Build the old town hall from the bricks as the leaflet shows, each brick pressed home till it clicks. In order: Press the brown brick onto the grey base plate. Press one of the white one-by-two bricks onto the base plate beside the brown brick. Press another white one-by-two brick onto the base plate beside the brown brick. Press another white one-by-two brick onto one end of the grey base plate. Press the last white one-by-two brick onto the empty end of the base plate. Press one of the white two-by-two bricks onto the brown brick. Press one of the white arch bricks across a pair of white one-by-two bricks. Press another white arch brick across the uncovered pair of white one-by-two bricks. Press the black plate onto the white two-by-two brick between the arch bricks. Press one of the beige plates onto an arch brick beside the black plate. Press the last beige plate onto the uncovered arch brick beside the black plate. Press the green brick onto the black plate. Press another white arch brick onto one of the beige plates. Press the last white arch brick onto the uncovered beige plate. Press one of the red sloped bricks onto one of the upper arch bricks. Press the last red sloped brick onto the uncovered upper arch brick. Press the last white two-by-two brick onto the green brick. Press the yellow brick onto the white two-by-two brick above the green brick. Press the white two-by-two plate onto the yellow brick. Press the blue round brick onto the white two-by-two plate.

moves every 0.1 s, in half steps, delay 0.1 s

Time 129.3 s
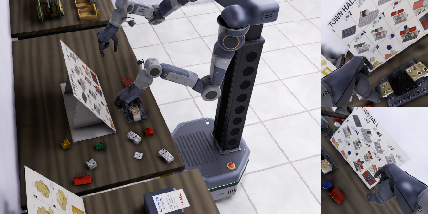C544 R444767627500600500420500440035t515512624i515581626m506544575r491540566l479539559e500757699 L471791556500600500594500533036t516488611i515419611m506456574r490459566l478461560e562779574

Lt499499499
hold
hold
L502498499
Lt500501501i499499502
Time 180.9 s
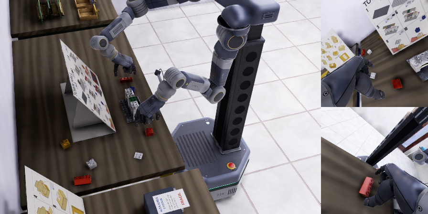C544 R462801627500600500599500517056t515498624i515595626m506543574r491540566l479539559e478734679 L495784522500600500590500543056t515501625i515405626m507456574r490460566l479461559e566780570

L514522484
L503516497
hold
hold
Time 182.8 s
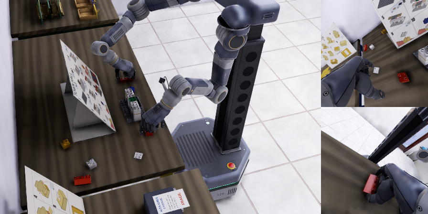C544 R462809628500600500598500518038t515511624i515585625m506543572r491540564l479539557e479737677 L498787518500600500590500544056t515501625i515405626m507456574r490460566l479461559e569780570

Ri502484499m501500497r500500497l501501498
Ri501484499m500500497l500500498
R501490502m500500497r499500497l500500498
R502478499500502500500m500500497r499500497l500500498
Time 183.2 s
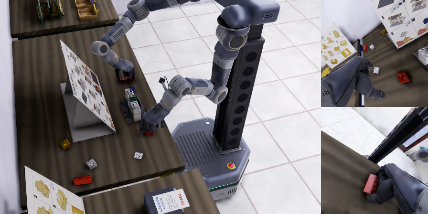C544 R462808628500600500598500518037t515512624i515585625m506543568r491540561l479540555e479737677 L498787518500600500590500544056t515501625i515405626m507456574r490460566l479461559e569780570

R505464490500512500500
R506454476500522500500m500500497r500501498l500501498
R506452464500534500500e496488506
R509454454500546500500e496490506
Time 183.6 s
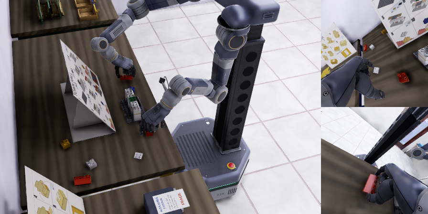C544 R463800624500600500600500506037t515512624i515585625m507543565r490540558l478540552e478735679 L498787518500600500590500544056t515501625i515405626m507456574r490460566l479461559e568780570

R511458447500552500500m500501498r500501499l500501499
R511462443498554501500
R511466443498554501500
R511468443500554500500m500501500r500501499
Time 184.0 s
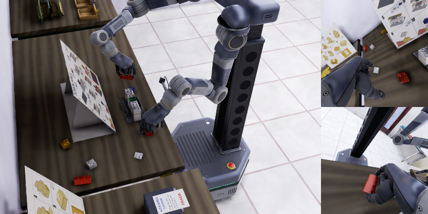C544 R465792612500600500594500467038t515512624i515585625m506544563r490541557l478541551e479736681 L498787518500600500590500544056t515501625i515405626m507456574r490460566l479461559e568780570

R511468443500556500500e503502508
R511470443500556500500e502500510
R511470443498554501500e503502508
R511474443498554501500e503504503
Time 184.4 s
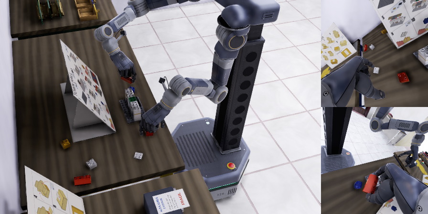C544 R467785599500600500573500431038t515512624i515585625m506545563r490542556l478541551e479736682 L498788518500600500590500544056t515501625i515405626m507456574r490460566l479461559e569780570

R510482445500554500500e503504501
R511494449500550500500e501506497
R510510458498540501500e502508495
R506526470498530501500
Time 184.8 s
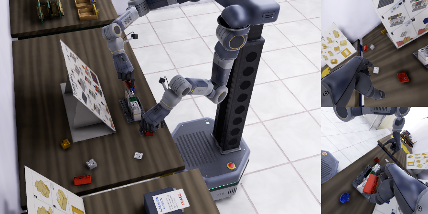C544 R469782587499600500542500409038t515512624i515585625m506545563r490542556l478541551e480737682 L498788518500600500590500544056t515501625i515405626m507456574r490460566l479461559e568780570

R505530485500516500500
R503524497
R503512501
hold
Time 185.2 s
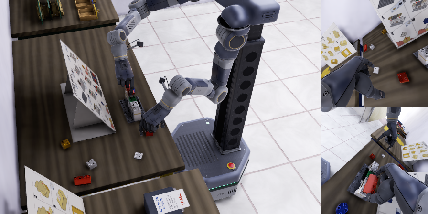C544 R469788584500600500532500405038t515512624i515585625m506545563r490542556l478541551e481739681 L498787518500600500590500544056t515501625i515405626m507456574r490460566l479461559e569780570

hold
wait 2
R501502504500502500500
R501504504
R501504504
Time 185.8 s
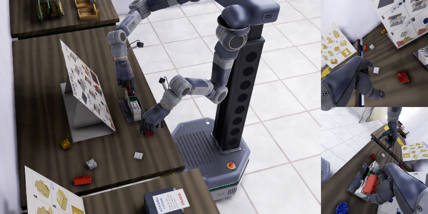C544 R469789584500600500531500405038t515512624i515585625m506545563r490542556l478541551e481740682 L498788518500600500590500544056t515501625i515405626m507456574r490460566l479461559e569780570

R503504501
R503506501
R503508501
hold
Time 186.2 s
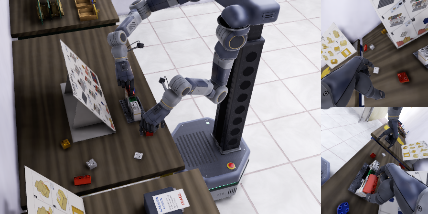C544 R469790584500600500531500405038t515512624i515585625m506545563r490542556l478541551e481741682 L498787518500600500590500544056t515501625i515405626m507456574r490460566l479461559e569780570

hold
R501504502t500512499i501487499r500501500
Rt500504500i500496500
R501500502t500499500i500501500r500499500
R501492502t500498500i500502500r500499500
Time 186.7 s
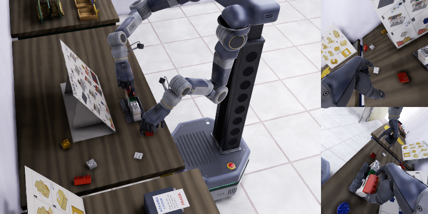C544 R469790585500600500531500405040t515511624i515586625m506545563r490542556l478541551e482741682 L498787518500600500590500544056t515501625i515405626m507456574r490460566l479461559e569780570

R502474499t500497500i500503500
R504458492t500496500i500504500
R514468457t500492500i500506500m500499505r500500503l500499501
R520488425i500503500m500500506r500499504l501498505e484480431
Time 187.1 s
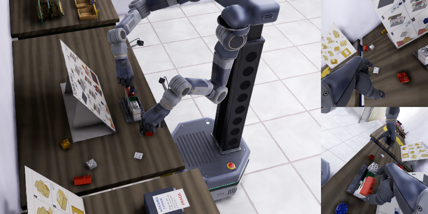C544 R470784581500600500531500405047t515506624i515591625m506545564r490542557l478541551e480738678 L498787518500600500590500544056t515501625i515405626m507456574r490460566l479461559e568780570

R515502441m500500506r500499507l500499504
R505510479m500500506l500499503
R503524501m500499505r500500504l500500502
R501534504m500499504
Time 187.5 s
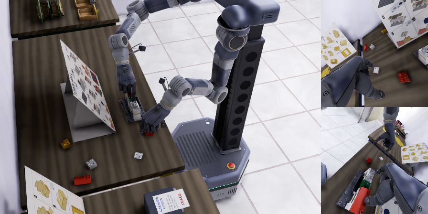C544 R472787573500600500531500405051t514502624i515592625m506544572r490540564l478540556e479737671 L498788518500600500590500544056t515501625i515405626m507456574r490460566l479461559e569780570

R501530504r500500502l501500502
R501530504
R499532504t503500501l500500502
R498528507
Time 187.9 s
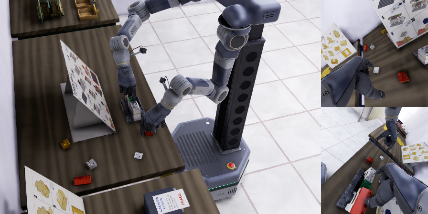C544 R472788572498600501531502405053t513499624i515592625m506544574r491540565l479540558e479737670 L498787518500600500590500544056t515501625i515405626m507456574r490460566l479461559e569780570

R499498509t503502501
R499468509t503503501l500500501e494490513
R501464504
Rt500501500
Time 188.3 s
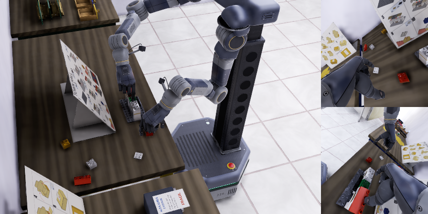C544 R472783573499600501531501405051t516502625i515592625m506544574r491540565l478540559e478735671 L497788518500600500590500544056t515501625i515405626m507456574r490460566l479461559e568780570

R505494502t499500500
Rt499499500
R501500502
R501508502
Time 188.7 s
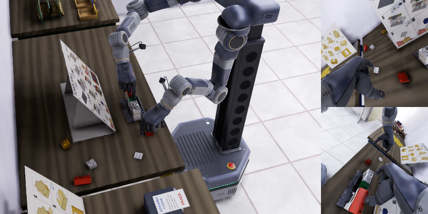C544 R472783573500600500531500405052t515501625i515592625m506544574r491540565l478540559e478736672 L498787518500600500590500544056t515501625i515405626m507456574r490460566l479461559e568780570

R501520502
R503534501
R503542501
R501534502
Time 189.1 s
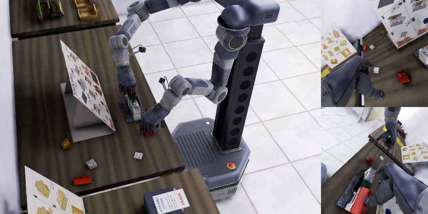C544 R472787572499600500531500405053t515500624i515592625m506544574r491540565l478540559e479738671 L498787518500600500590500544056t515501625i515405626m507456574r490460566l479461559e568780570

R499540504
R498542505t500503501
R496536508
R496500508t500506501e503504514
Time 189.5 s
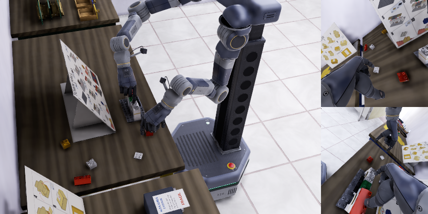C544 R473788572498600503531503405055t515498624i515592625m506544574r491540565l478540559e479737670 L498787518500600500590500544056t515501625i515405626m507456574r490460566l479461559e568780570

R496466508e495490517
R499462504t500504501
Rt501500500
R507492502t500498500
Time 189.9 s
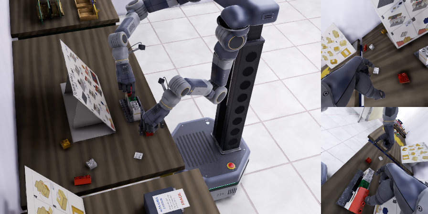C544 R472783573499600501531501405049t515503625i515592625m506544574r491540565l478540559e478736672 L497788518500600500590500544056t515501625i515405626m507456574r490460566l479461559e568780570

hold
R500500500
R498510501
R501520502
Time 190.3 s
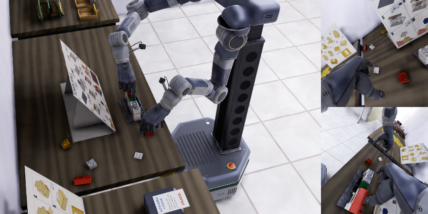C544 R472784573500600500531500405051t515501625i515592625m506544574r491540565l478540559e478736672 L498787518500600500590500544056t515501625i515405626m507456574r490460566l479461559e568780570

R503536503
R503548501
R501542502
R499548504
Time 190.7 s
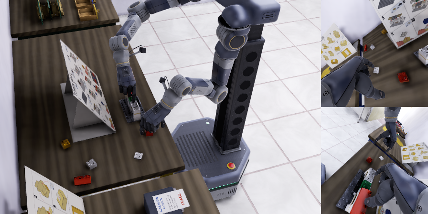C544 R473788572498600500531501405055t514498624i515592625m506544574r491540565l478540559e479738670 L499787518499600500590500544056t515501625i515405626m507456574r490460566l479461559e568780570

R496550508t501504501
R495544508t502505501
R495502508494498494500t501506501e503506514
R496464508t500506501e496490518
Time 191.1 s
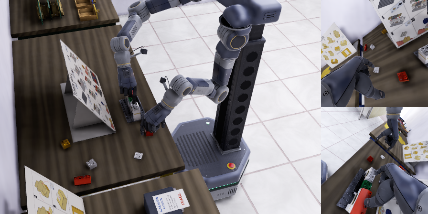C544 R472788573498600504531505405053t516500624i515592625m506544574r491540565l478540559e479737670 L498788518500600500590500544056t515501625i515405626m507456574r490460566l479461559e568780570

R499460504t500504501
R506476504t499500500
hold
Rt499498500
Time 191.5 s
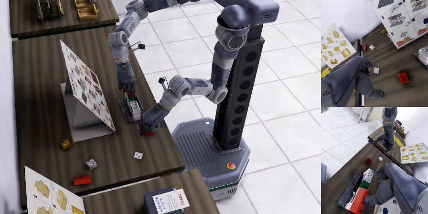C544 R472783573500600500532500405050t515503625i515592625m506544574r491540565l478540559e478736672 L498787518500600500590500544056t515501625i515405626m507456574r490460566l479461559e569780570

Rt500503500i500496500
R498500507500504500500t500510500i500489500
R497498516500510500500t500504500i500496500
R496498531500518500500i500498500
